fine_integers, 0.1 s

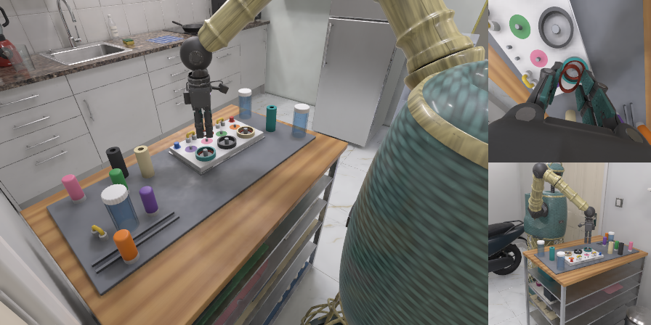R 705 -131 130, 0 1 -100, -65 76 0, 35. Base. Camera 168 403 546, 47 -65 -60, -82 -57 -2
70456,-13076,13048,-10859,29410,101,3540,0,0,0

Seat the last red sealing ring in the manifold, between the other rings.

69228,-17851,11658,-11275,29328,6,3446,3,0,5
